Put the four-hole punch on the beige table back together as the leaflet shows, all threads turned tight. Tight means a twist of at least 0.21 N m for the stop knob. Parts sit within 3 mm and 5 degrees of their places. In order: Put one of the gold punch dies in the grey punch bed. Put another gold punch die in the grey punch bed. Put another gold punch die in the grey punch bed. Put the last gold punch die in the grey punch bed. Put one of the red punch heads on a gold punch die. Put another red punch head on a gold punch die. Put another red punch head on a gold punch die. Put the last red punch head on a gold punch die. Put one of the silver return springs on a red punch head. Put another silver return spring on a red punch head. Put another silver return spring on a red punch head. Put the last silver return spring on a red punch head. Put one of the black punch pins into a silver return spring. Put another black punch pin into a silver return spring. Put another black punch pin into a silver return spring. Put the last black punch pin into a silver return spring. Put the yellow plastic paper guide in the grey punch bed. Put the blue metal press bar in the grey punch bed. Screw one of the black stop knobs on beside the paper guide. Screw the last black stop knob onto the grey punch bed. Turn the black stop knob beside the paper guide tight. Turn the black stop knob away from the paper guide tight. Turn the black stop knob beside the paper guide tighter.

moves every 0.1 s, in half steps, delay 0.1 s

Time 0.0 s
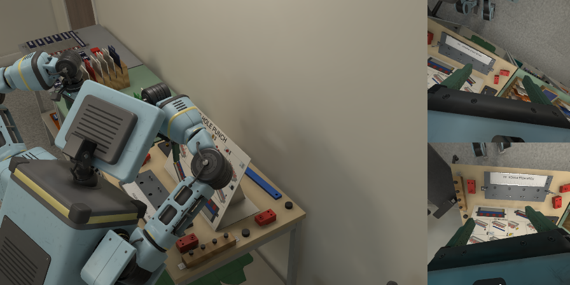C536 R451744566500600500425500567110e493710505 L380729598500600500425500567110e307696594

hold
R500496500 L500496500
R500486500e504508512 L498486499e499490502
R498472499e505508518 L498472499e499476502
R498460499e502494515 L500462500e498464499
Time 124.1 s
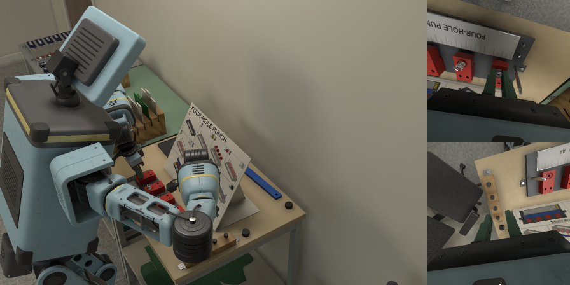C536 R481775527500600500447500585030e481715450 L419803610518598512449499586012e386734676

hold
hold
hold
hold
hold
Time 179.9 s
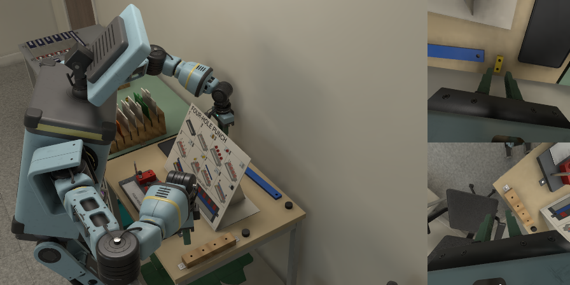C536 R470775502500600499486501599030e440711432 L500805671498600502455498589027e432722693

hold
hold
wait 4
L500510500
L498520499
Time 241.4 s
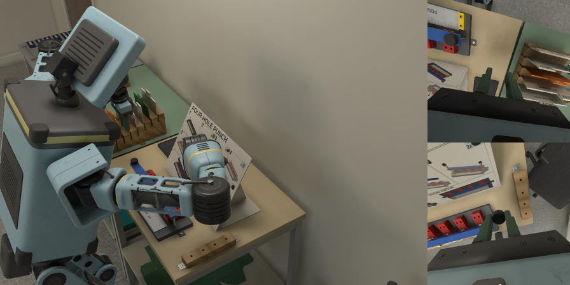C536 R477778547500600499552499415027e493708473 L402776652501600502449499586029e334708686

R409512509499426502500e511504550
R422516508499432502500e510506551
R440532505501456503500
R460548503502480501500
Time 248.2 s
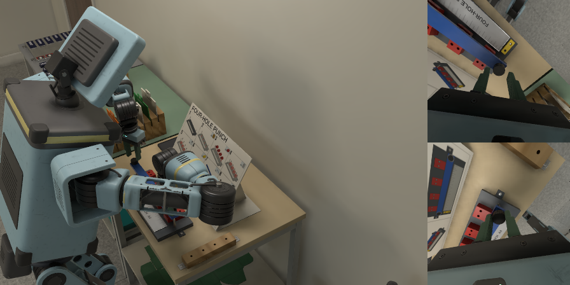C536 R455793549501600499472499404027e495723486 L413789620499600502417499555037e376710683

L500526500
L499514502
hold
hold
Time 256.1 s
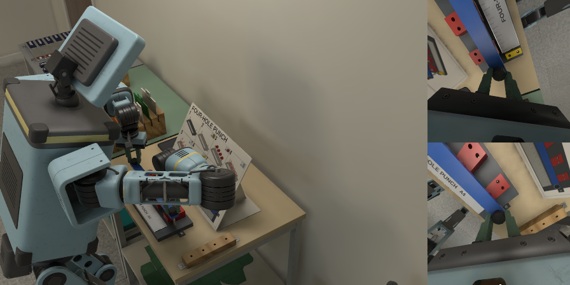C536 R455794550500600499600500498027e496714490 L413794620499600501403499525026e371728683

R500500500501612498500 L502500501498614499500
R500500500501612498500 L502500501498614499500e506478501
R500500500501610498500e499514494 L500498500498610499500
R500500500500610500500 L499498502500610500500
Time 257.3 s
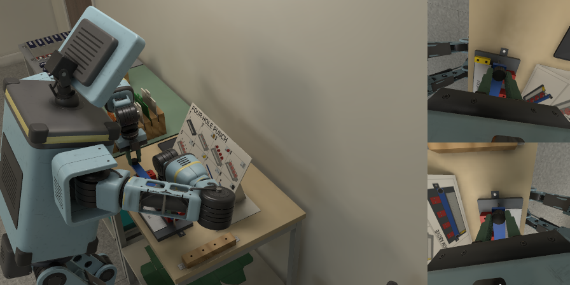C536 R455794549500600499420499440027e495726485 L413794619500600501592500539026e376715682

R500500500501610498500 L503498507501610498500
R500500500498610499500e497514498 L503498507503610499500
R500500500498610499500 L503498507501612498500
R500500500501612498500 L506498506501612498500e510472495
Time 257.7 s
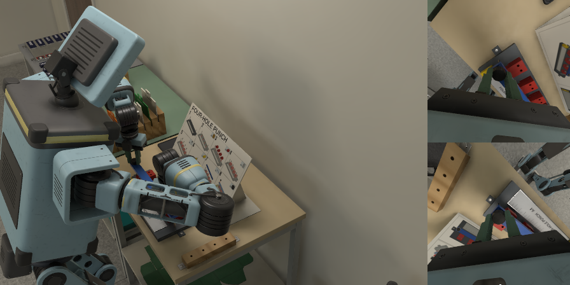C536 R455794549500600499400500508027e494730484 L413794619499600501595501469026e378712682

R500500500501612498500 L506498506501612498500e510474495
R500500500498610499500 L507498504501612498500e510476495
R500500500498610499500 L507498504499610497500e509476494
R500500500498610499500 L508498503499610497500e509476494
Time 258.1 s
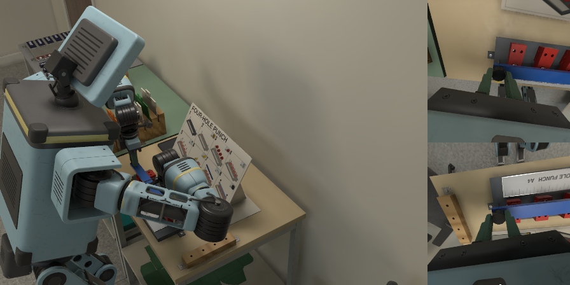C536 R455794550500600499438500579027e493735483 L412794619499600502541502409026e380707680

R500500500498610499500 L508498503498612499500e509478494
R500498500499610497500 L509498501498612499500e509478494
R500498500499610497500 L509498501497610498500e507478493
R500498500500604500500 L508498498497604498500e507478493
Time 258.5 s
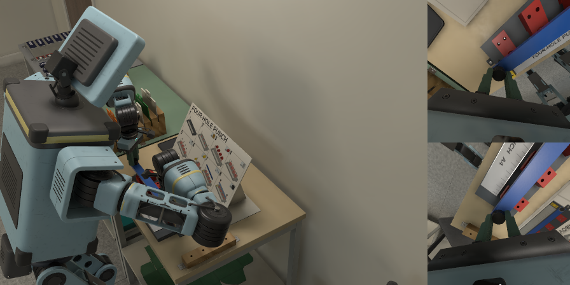C536 R455794550500600499526501597027e491739482 L412794620499600502452502412026e382702679

R500498500500566500500 L508498498498566499500
R500498500500524500510 L507498497498526499510
R500498500500504500507 L507498497498504499507
hold
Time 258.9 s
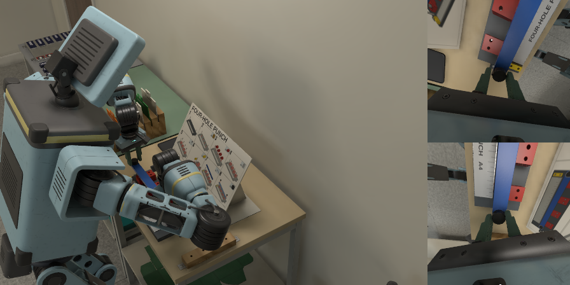C536 R455794550500600499561501579035e490742482 L413794620500600502422501438036e383699678

R500500500 L500500500
R500500500500492500500 L500500500500492500500
R500500500500454500500 L500500500500454500500
R500500500500412500500e508478503 L500500500500414500500
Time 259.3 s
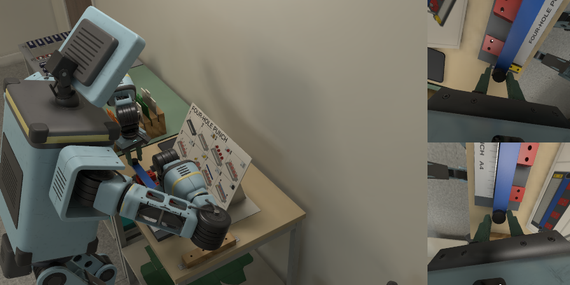C536 R455794550500600499556501583034e490742482 L413794620499600502426501433033e384699678

R500500500499392502500 L499500502500394500500
R500500500499390502500 L499500502500390500500
R500502500499390502500 L500500500501388498500
R500500500500390500500e508476505 L500500500503390499500
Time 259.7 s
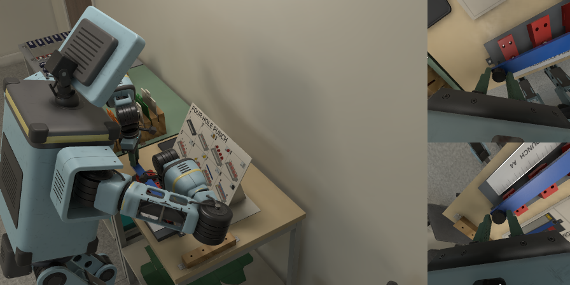C536 R455794550500600499481501598034e492738482 L413794620499600501495501400033e381704680

R500500500500388500500 L500500500500390500500e492516505
R500498500499388502500 L502500501500388500500
R500500500499390502500 L499500502500388500500
R500500500499390502500 L500500500500390500500
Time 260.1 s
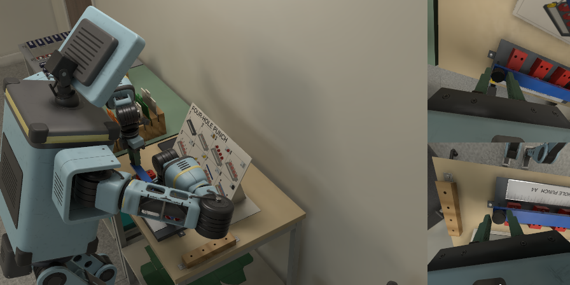C536 R455794549500600499421501561034e493733484 L413794620500600501562501422033e379708681

R500500500500390500500e506478506 L500500500500390500500e493516503
R502500501500390500500 L500500500502388501500
R500500500499388502500 L500500500502388501500
R500500500499388502500 L500500500500390500500
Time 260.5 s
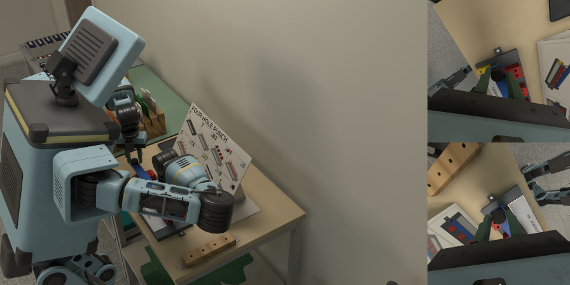C536 R455794549500600499403500474034e494729485 L413794620499600502600501503033e377712682

R500498500500388500500e506478506 L500500500501390498500e491516504
R500500500500390500500 L499500502500388500500
R500500500499390502500 L500500500500390500500
R500500500499388502500e503478507 L500500500500390500500
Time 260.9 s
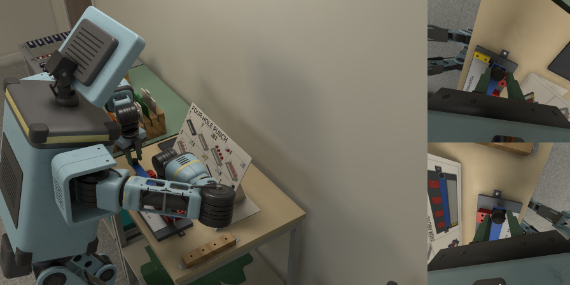C536 R455794549500600499454499411034e495725486 L413794620500600501566499576033e375716683

R500500500500390500500 L500500500500390500500
R500500500500390500500 L499502502502388501500e494516501
R500500500499388502500 L500502500502388501500
R500498500499388502500 L500500500501390498500
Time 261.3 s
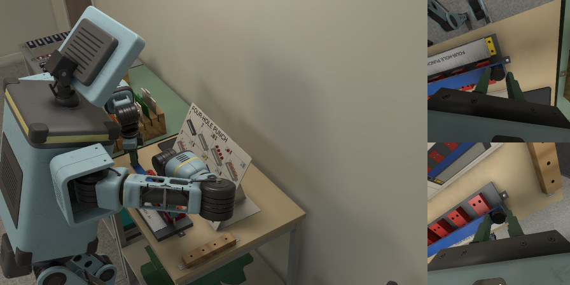C536 R455794549500600499534499406034e496721487 L413794620499600502489498599033e374721683

R500500500500390500500e502476508 L500500500501390498500e492516502
R499500502502390501500 L499500502500388500500
R502500501499390502500 L500500500500390500500
R500500500499390502500 L500500500500390500500e494516499
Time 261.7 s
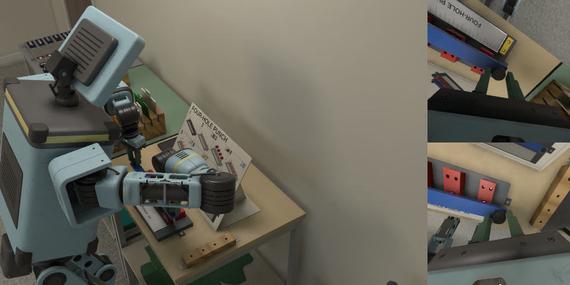C536 R455794550500600499592500462034e496716489 L413794620499600501419499559033e372725683

R500500500500390500500 L500500500500390500500
R500500500500396500500 L500500500501396498500
R500500500500434500500e501484506 L500502500501434498500
R500500500500476500466 L500500500500476500466
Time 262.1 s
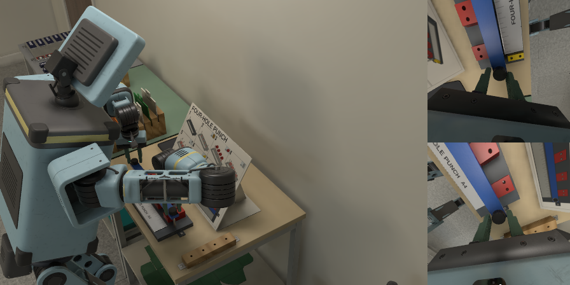C536 R455794549501600499595500530034e496713491 L413794620500600501400500493033e370729683

hold
hold
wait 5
R501500498
hold
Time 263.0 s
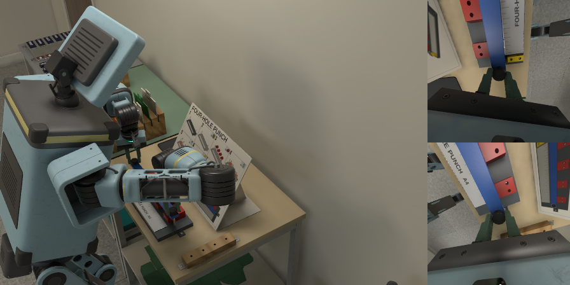C536 R455794550501600499592500540027e496712491 L413794620499600501402499482026e370730683

hold
R501500498500546500500 L504498500500548500500e506486501
R501500498500592500500 L504498500500594500500
R501500498500610500500 L503498499500612500500e508478503
R501500498500612500500 L503498499498612499500
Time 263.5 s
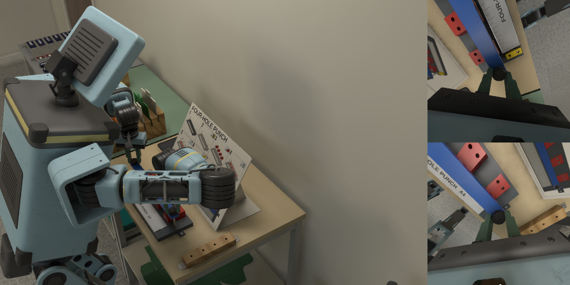C536 R455794550500600499600500498027e496714490 L413794620499600502403499525026e371728683

R501500498501612498500 L502498501498612499500e506478501
R501500498501612498500 L500498500498612499500
R501500498501612498500e498514492 L500498500500610500500e506478501
R501500498500610500500 L499498502500610500500
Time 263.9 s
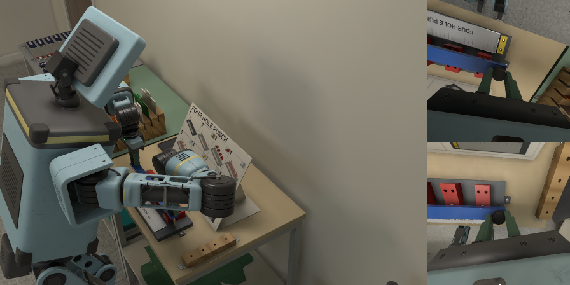C536 R455794550500600499574499432027e496718488 L413794620499600502445498583026e373724683

R501500498500610500500 L499498502499610502500
R501500498500612500500 L499498502499610502500e506476501
R501500498498612499500 L498498503499612502500
R501500498498612499500 L500498504499612502500
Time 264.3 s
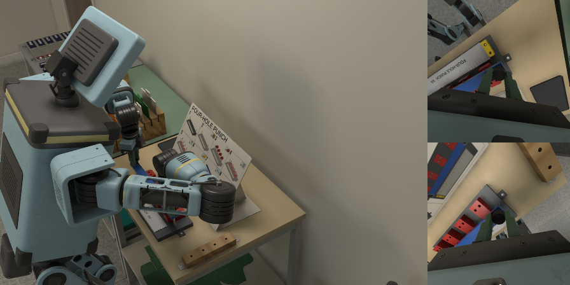C536 R455794549500600499490499400027e496722486 L414794619500600502533498594026e375720683

R500500500499612497500e498514496 L500498504499610502500e503476499
R500500500499612497500 L500498504499610502500
R500500500500610500500 L501498506500610500500
R500500500500610500500 L501498506500612500500e508476498
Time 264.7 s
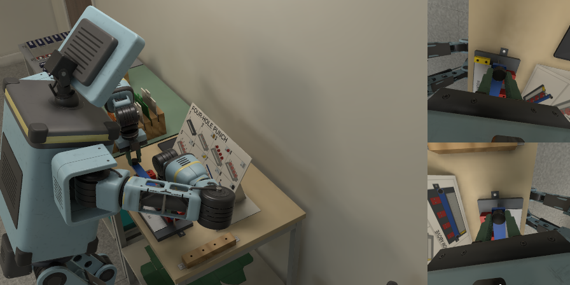C536 R455794549500600499420499440027e495726485 L413794619500600501592500540026e376716682

R500500500501612498500e498516496 L503498507500612500500
R500500500501612498500 L503498507500610500500
R502500501501612498500 L503498507501610498500
R502498501498610499500 L506498506501610498500e511474493
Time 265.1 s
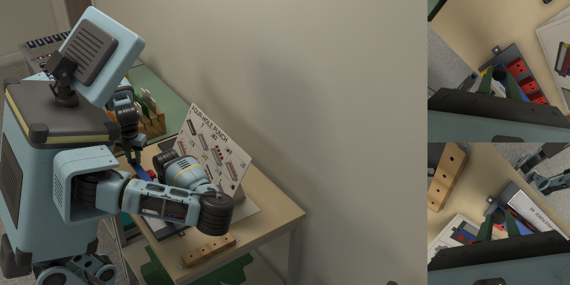C536 R455794549500600499402500518027e494730484 L413795619499600501591501459026e378711682

R502498501498610499500 L506498506501612498500
R503498499499610497500e495514497 L507498504501612498500
R503498499499610497500 L507498504499612497500
R503498499499612497500 L508498503499610497500
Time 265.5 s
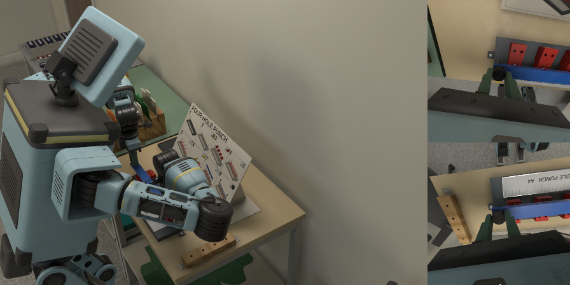C536 R455794549499600499438500579027e493735483 L412795619499600501541502409026e380707680

R503498499499612497500e497516498 L508496503499610497500e509476494
R503498499499612497500 L509496501498612499500e509474494
R503498499498610499500 L509496501498612499500e511472490
R503498499498602499500 L508496498498604499500
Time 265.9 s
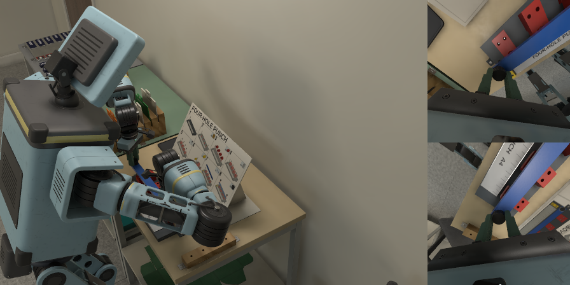C536 R455794550500600499526501597027e491739482 L412795620499600502452501412026e382702679

R503498499498564499500 L508496498498566499500
R503498499500524500510 L507496497498524499510
R504498498500504500507 L507496497498504499508
R501500498
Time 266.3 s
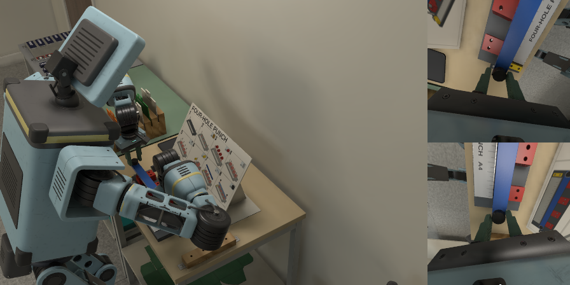C536 R455794550500600499562501579037e490742481 L413794620500600502422501438036e384699678

hold
R497500501498492499500 L500502500497492501500
R500500500500454500500 L500500500498454499500
R500500500500412500500e508480503 L500500500500412500500
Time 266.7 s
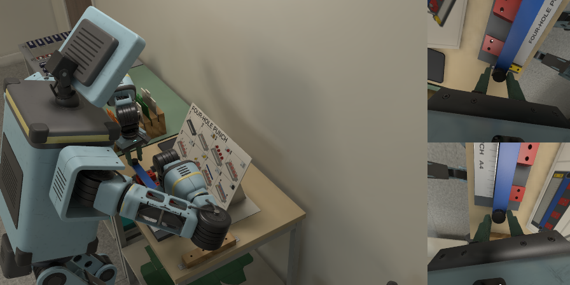C536 R455794549500600499556501583034e490741481 L413794620499600501426500433034e383699678

R500500500500394500500 L500500500502392501500
R500498500499390502500 L499500502502390501500
R500500500499388502500e507478504 L499500502500390500500
R500500500500390500500 L500500500500390500500
